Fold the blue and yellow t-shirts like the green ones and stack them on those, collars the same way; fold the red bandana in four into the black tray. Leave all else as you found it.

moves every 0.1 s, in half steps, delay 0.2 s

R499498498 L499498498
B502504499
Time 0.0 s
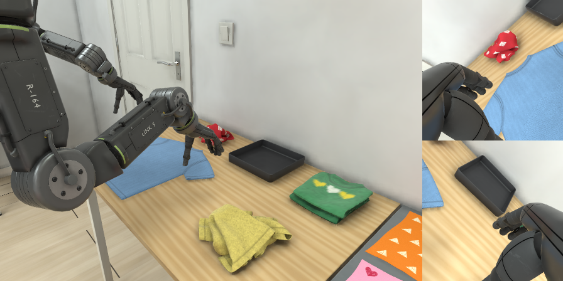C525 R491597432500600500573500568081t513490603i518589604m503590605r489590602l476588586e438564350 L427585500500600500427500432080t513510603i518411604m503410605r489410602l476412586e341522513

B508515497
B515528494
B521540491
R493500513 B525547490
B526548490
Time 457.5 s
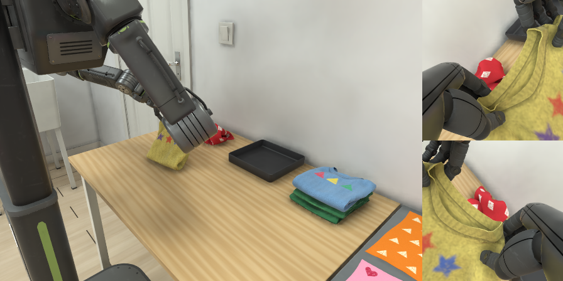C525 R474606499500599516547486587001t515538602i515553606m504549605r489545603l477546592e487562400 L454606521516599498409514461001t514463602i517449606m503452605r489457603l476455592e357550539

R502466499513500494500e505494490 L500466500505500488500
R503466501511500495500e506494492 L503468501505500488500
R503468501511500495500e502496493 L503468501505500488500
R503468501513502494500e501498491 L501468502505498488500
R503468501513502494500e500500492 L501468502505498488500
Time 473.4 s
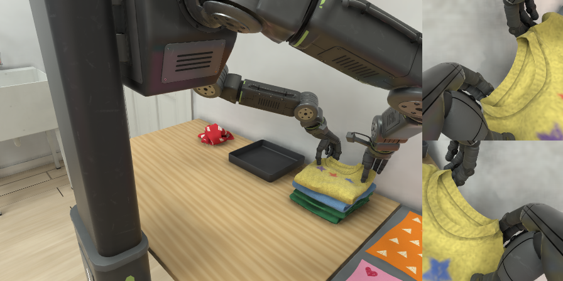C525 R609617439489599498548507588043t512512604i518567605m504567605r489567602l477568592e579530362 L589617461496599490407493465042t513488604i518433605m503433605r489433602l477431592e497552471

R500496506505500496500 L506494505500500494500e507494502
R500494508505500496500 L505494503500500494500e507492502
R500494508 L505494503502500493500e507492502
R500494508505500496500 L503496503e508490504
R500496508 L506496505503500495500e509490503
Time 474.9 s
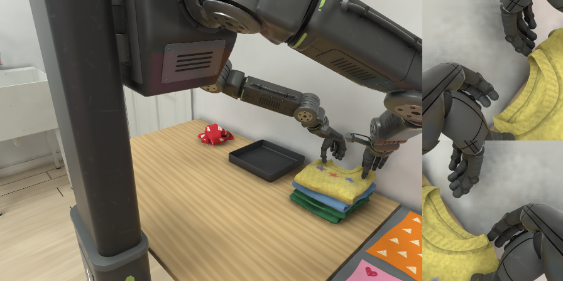C525 R611616443494600507549497587043t512512604i518567605m504567605r489567602l477568592e578531362 L594616463505600493407503464042t513488604i518433605m503433605r489433602l477431592e499549473

R498486501 L496484501
R498472501e508482498 L496472501
R498460501 L497460503
R496458501 L497458503
R491456499 L494456500
R487454493 L487456498
R480454481 L474456496500502500500
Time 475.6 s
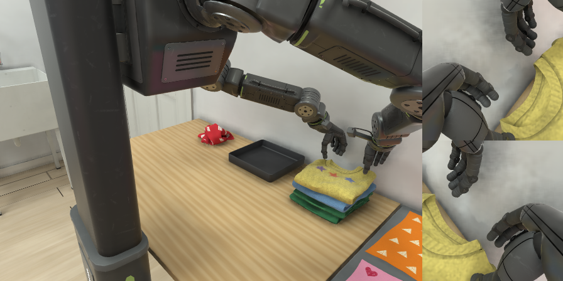C525 R611611443494600507549497587043t512512604i518567605m504567605r489567602l477568592e580528361 L594611463506600493407503464042t513488604i518433605m503433605r489433602l477431592e498549476

R469452474 L458456492500504500500
R458452465 L444456488500506500500
R452452458 L433456487500506500500
R446454454 L424460486500506500500
R443458453 L419462489500508500500e442506549
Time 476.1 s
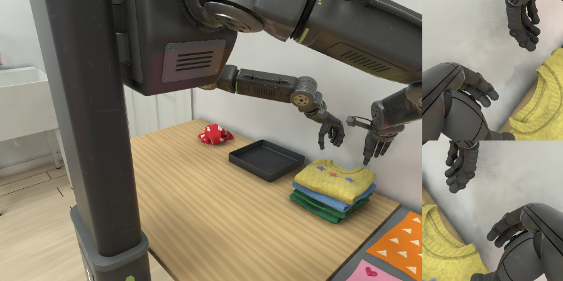C525 R608602440495600507549497587043t512512604i518567605m504567605r489567602l477568592e581525353 L589603462506600494406503465042t513488604i518433605m503433605r489433602l477431592e493550482

R439462452502500499500 L410468492499508498500e432506552
R434468449506500498500 L401472497501510496500
R432474448508500498500 L394478501502510493500
R427480447510500497500 L387480506501510491500
R428482449509500495500 L383482509501510491500
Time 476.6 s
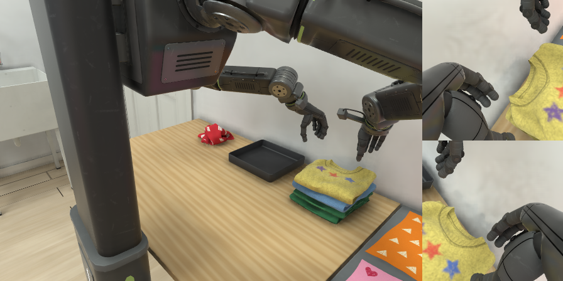C525 R597594431496600508549495587043t512512604i518567605m504567605r489567602l477568592e578522339 L574596461507600494405505470042t513488604i518433605m503433605r489433602l477431592e480552492

R430484450509500495500 L388486510501510491500
R450488465 L418490506
L451494503
R487498491 L479498500
Re503494501
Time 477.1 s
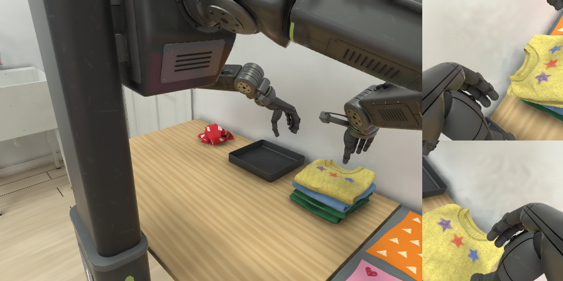C525 R584591421499599514549489586043t512512604i518567605m504567605r489567602l477568592e572522325 L553592462513599495404512476042t513488604i518433605m503433605r489433602l477431592e461552500

hold
R496498499
hold
hold
hold
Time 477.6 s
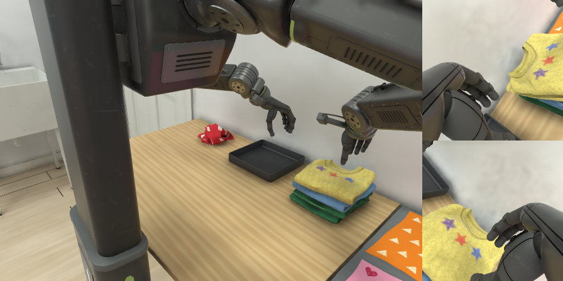C525 R583591421499599514549488586043t512512604i518567605m504567605r489567602l477568592e572521325 L551592463513599495403511477042t513488604i518433605m503433605r489433602l477431592e459552501

B499506502
B499518507
B498531512
B497542517
B496551520
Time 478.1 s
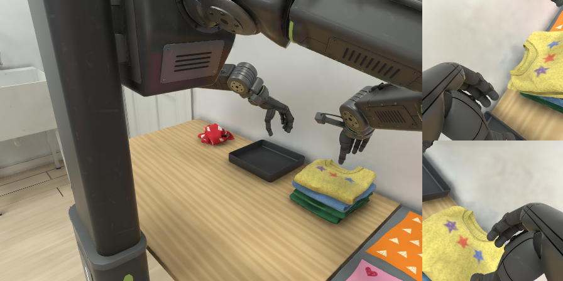C525 R581591423498599515548488587043t512512604i518567605m504567605r489567602l477568592e571521328 L549592465513599495404511476042t513488604i518433605m503433605r489433602l477431592e456552504

B496558523
B496562525
B496563525
B495562525
B496558523
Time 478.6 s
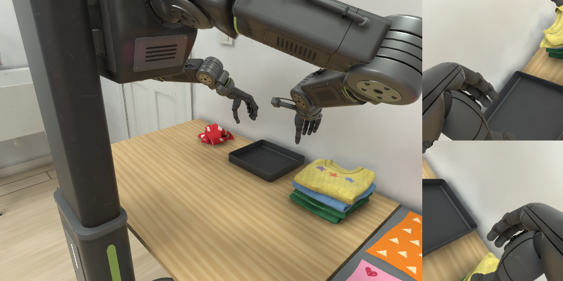C525 R560590454498599514541488590043t512512604i518567605m504567605r489567602l477568592e558521358 L524592493513599496406511469042t513488604i518433605m503433605r489433602l477431592e429552524

R497498499 B497551521
B497542517
B497532512
B499519507
hold
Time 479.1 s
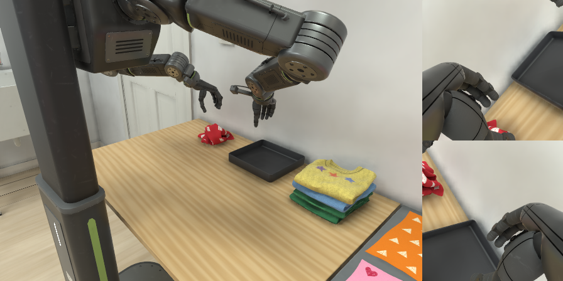C525 R535590485497599513534489593043t512512604i518567605m504567605r489567602l477568592e541521388 L496592521514599496409512461042t513488604i518433605m503433605r489433602l477431592e400552543

hold
hold
hold
hold
hold
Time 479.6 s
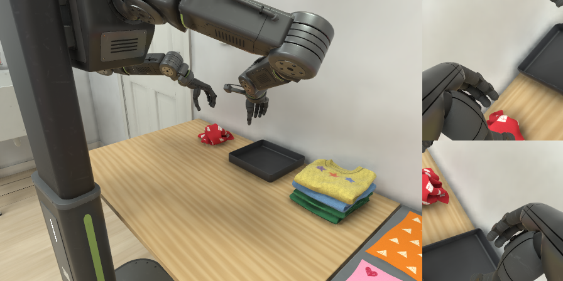C525 R532591488496599514533488594043t512512604i518567605m504567605r489567602l477568592e538521392 L493592524514599497409511460042t513488604i518433605m503433605r489433602l477431592e395552546

hold
hold
R497494511499492498500 L491492519503510501500
R493488525499484496500 L480486544503520501500
R491482538497478497500 L471480563503528503500
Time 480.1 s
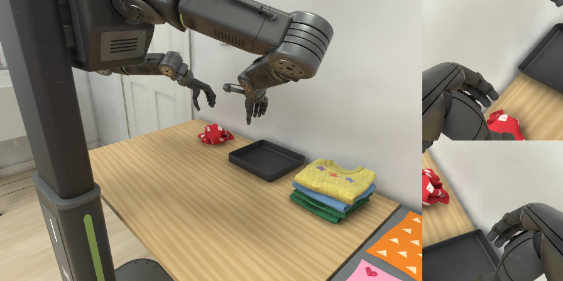C525 R531591489496599514533488594043t512512604i518567605m504567605r489567602l477568592e538521392 L492592524514599497409511460042t513488604i518433605m503433605r489433602l477431592e395552546

R490480543496476495500 L468478573503530503500
R491480545496476495500 L468478573505532503500
R490480543496476495500 L468476573505532503500
R492480542496476495500 L470476572505532503500
R490480543496474495500 L470476572505532503500
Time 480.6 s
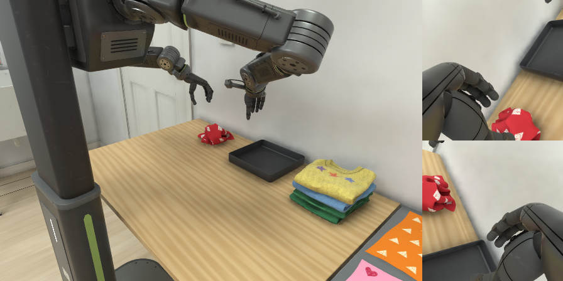C525 R530588495497599511520490597043t512512604i518567605m504567605r489567602l477568592e541520398 L488589535511599497403510476042t513488604i518433605m503433605r489433602l477431592e389543553

R492480542498474494500 L470476572505532503500
R491480545499474496500 L470476572503532503500
R491480545497476497500 L472476572503532503500
R489480545496476495500 L476478570503532503500
R488480548496472495500 L479478567503532503500
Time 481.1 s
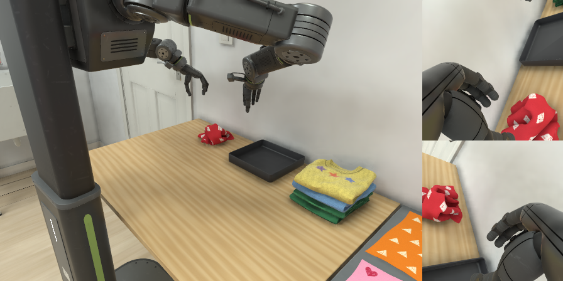C525 R529585504498600509503491600043t512512604i518567605m504567605r489567602l477568592e543517408 L483585549508600498400508498042t513488604i518433605m503433605r489433602l477431592e383530560

R488482550497470497500 L485476565503534503500
R489482552495468497500e504472572 L488476562503534503500
R488482556496468499500e500474575 L493474559503536503500
R489482558496468499500 L495474558502536506500
R487482559496468499500 L496474556502536506500e538488509
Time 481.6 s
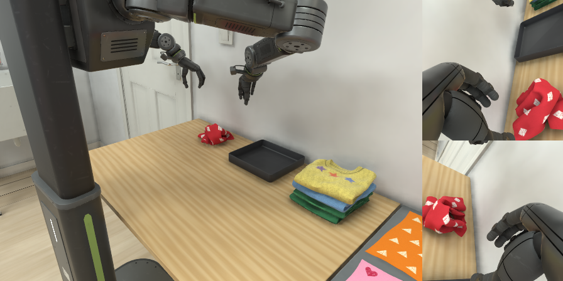C525 R528581513499600505484494598043t512512604i518567605m504567605r489567602l477568592e545513419 L479581563506600499402506521042t513488604i518433605m503433605r489433602l477431592e382523563

R487480559497466497500 L496476556501536504500e542490508
R484480557497466497500 L496476556503536503500
R484482557497466499500 L496476556503536503500
R485484553497468499500 L498476553503534503500
R489488539497476499500 L499482536501526504500
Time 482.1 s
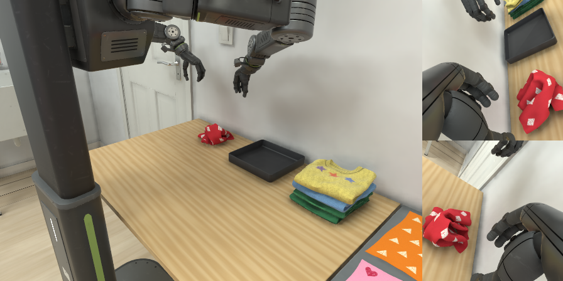C525 R526578525500600502462498592043t512512604i518567605m504567605r489567602l477568592e544510433 L478576574502600499410502544042t513488604i518433605m503433605r489433602l477431592e388521564

L500488519
hold
hold
hold
hold
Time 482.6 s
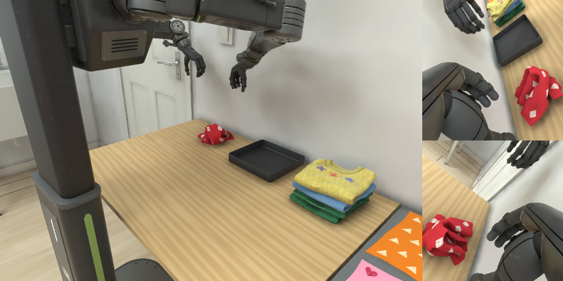C525 R524576533500600500449500586043t512512604i518567605m504567605r489567602l477568592e541512442 L478574582500600500418500558042t513488604i518433605m503433605r489433602l477431592e395520565

hold
hold
hold
R501498496 L501498496
hold
hold
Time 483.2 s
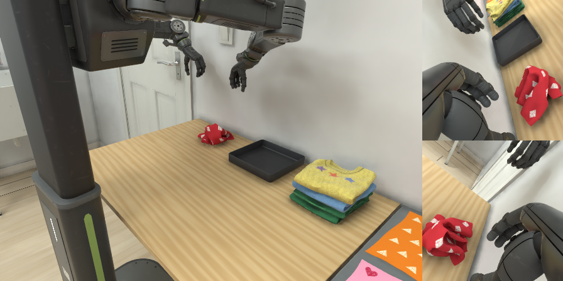C525 R524576533500600500448500586043t512512604i518567605m504567605r489567602l477568592e541512442 L478573582500600500418500558042t513488604i518433605m503433605r489433602l477431592e395520565

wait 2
R499502496 L499502496
R499512496e499512504 L499510496e504510501
R499524496e499526504 L499524496e504524501
R499540498e499544504 L499540498e504542501
R499554498e497558505 L499554498e506556500
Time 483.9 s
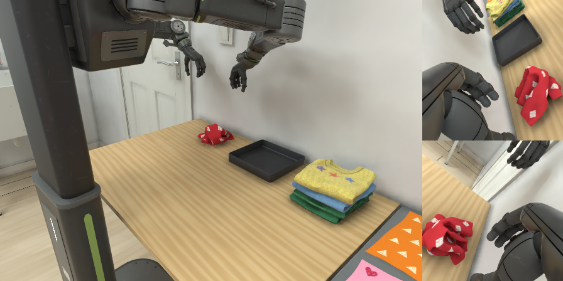C525 R524577532500600500448500586043t512512604i518567605m504567605r489567602l477568592e541512442 L478574582500600500418500558042t513488604i518433605m503433605r489433602l477431592e395520565

R499568498e497568505 L499568498e508566498
R499570498e497570505 L499568498e508566498
R497568499e497568505 L499568498e506566498
R497562499e497566503 L499562496e506564498
R497556497e499560503 L499556496e504560499
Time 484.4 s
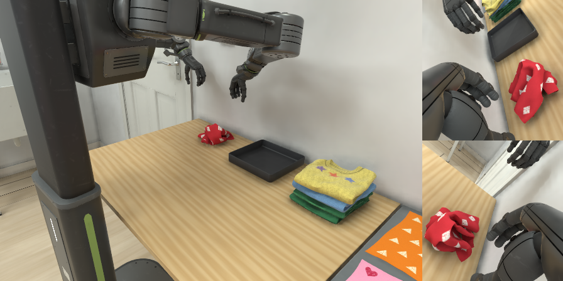C525 R524588532500600500448500586043t512512604i518567605m504567605r489567602l477568592e541523442 L478585582500600500418500558042t513488604i518433605m503433605r489433602l477431592e395530565

R499556496e499560503 L499556496e506560498
R499554496e499558503 L499554498e506556500
R499554498e499558503 L499554498e506556500
R499554498e499558503 L499554498e504558501
R499558498e499562503 L499558498e504560499
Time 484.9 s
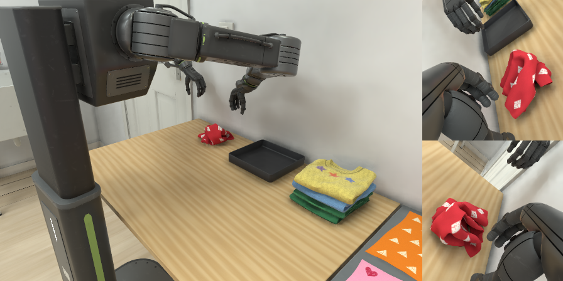C525 R524598532500600500448500586043t512512604i518567605m504567605r489567602l477568592e541534442 L478596582500600500418500558042t513488604i518433605m503433605r489433602l477431592e395542564

R499558498e499562503 L499558498e504562499
R499558498e499562503 L499558498e504562499
R499550498e501558502 L499550498e503558501
R499538498e501548502 L499538496e503548501
R499522496
